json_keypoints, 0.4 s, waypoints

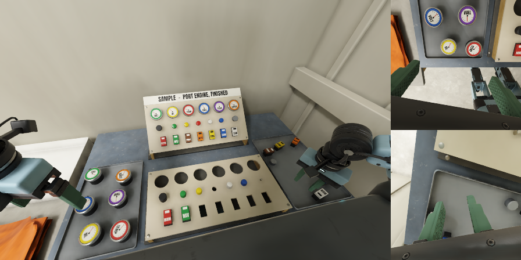R 273 -428 959, 0 1 -100, 88 48 0, 36. L 286 250 1120, -1 0 -100, -24 -97 1, 110. Base. Head -11 44. Camera 115 -16 1431, 71 -14 -69, -20 -98 0
{"right": {"points": [272.6, -428.8, 1079.2, 248.4, -441.5, 959.1, 297.2, -414.6, 959.3]}, "left": {"points": [287.1, 250.2, 1240.0, 270.8, 186.5, 1120.5, 301.8, 312.7, 1119.6]}, "base": [0.0, 0.0, 0.000], "head": [-0.200, 0.762]}

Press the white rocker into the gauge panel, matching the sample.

{"right": {"points": [242.6, -502.7, 1061.3, 216.2, -510.1, 941.2, 269.6, -494.7, 941.4]}, "left": {"points": [287.1, 250.2, 1240.0, 270.8, 186.6, 1120.4, 301.8, 312.8, 1119.6]}, "base": [0.1, 0.1, 0.000], "head": [-0.200, 0.761]}
